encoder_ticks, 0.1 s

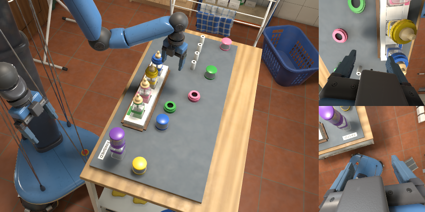R joints -29 -5 138 0 -114 0, 375 -54 1110, 28 16 -95, 48 -88 0, 94. L joints 55 11 102 0 -113 -126, 315 559 1013, 0 1 -100, -94 -33 0, 76. Torso joints 831. Base. Camera 985 -129 1950, -44 42 -80, 62 79 7
1723,1994,3619,2049,747,2049,94,2679,2176,3206,2045,765,613,76,831,0,0,2048

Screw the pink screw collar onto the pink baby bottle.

1725,1993,3620,2050,747,2048,94,2661,2246,3076,2047,821,814,76,831,0,0,2048
